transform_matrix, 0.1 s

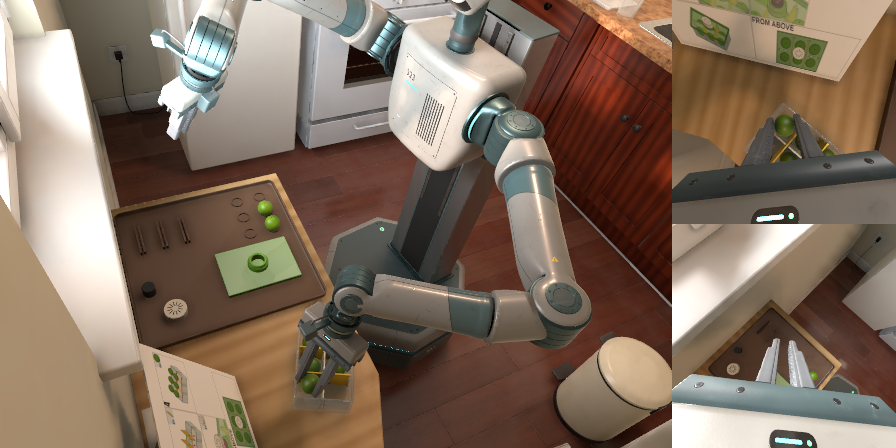R 707 -119 364, 18 -39 -90, -90 -44 1, 17. L 678 390 82, 33 8 -94, 24 -97 0, 36. Base. Camera 946 699 1041, -43 -50 -75, -83 55 11
right matrix: 0.401 -0.898 0.183 0.707 -0.809 -0.440 -0.389 -0.119 0.430 0.008 -0.903 0.364; gripper: 0.017
left matrix: 0.914 0.237 0.329 0.678 0.222 -0.972 0.081 0.390 0.339 -0.001 -0.941 0.082; gripper: 0.036
base: 0.000 0.000 0.000

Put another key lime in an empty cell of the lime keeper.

right matrix: 0.401 -0.898 0.183 0.707 -0.809 -0.440 -0.389 -0.119 0.429 0.008 -0.903 0.364
left matrix: 0.914 0.237 0.330 0.678 0.222 -0.972 0.082 0.389 0.340 -0.001 -0.940 0.081; gripper: 0.034
